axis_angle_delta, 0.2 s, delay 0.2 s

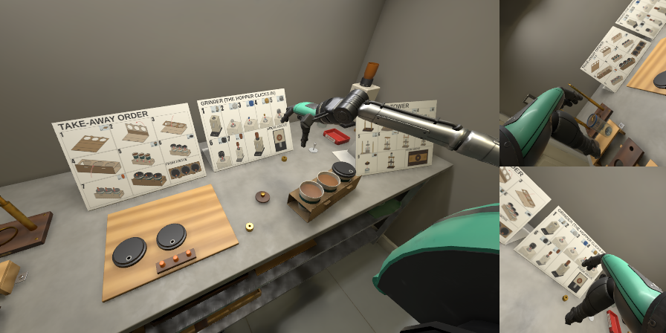R 565 -442 249, 35 -7 -94, 94 6 34, 96, tips 15 -10 124, 24 103 125, 6 103 125, -10 40 66, -21 39 60. L 422 403 245, 47 3 -88, -83 35 -43, 96, tips 15 10 124, 21 -104 125, 4 -104 125, -12 -105 122, -28 -102 104. Base. Head -26 36. Camera 113 -39 575, 68 -36 -64, -44 -90 4

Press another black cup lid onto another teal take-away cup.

right position: 3.5 9.7 2.8; rotation: -0.14 -0.84 0.53 7.8; thumb: 0.0 0.0 0.0; index: 0.0 0.0 0.0; middle: 0.0 0.0 0.0; ring: 0.1 0.0 0.0; little: 0.0 0.0 0.0
left position: 0.0 0.0 0.0; thumb: 0.0 0.0 0.0; index: 0.0 0.0 0.0; middle: 0.0 0.0 0.0; ring: 0.0 0.0 0.0; little: 0.0 -0.1 -0.1
head: 0.1 0.0
